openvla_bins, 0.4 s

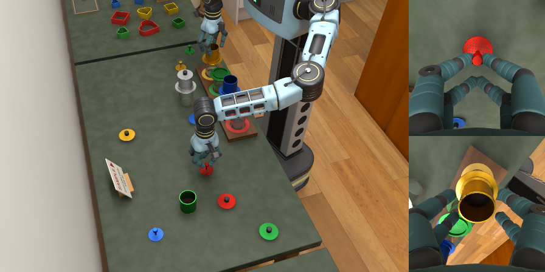R 30 -346 1619, 0 67 74, 66 -56 51, 53, tips 19 -35 131, 19 35 131, -19 35 131, -19 -34 131. L 1 78 1368, 0 66 75, -92 28 -26, 8, tips 19 13 130, 19 -12 131, -19 -5 130, -19 6 130. Base. Camera 1128, 0 -67 -74

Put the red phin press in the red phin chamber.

101 101 116 128 125 125 121 128 128 128 128 127 128 128 128 128 128 128 128 151 64 122 127 132 131 0 128 128 128 128 128 128 128 128 128 128 128 128 128 128 128
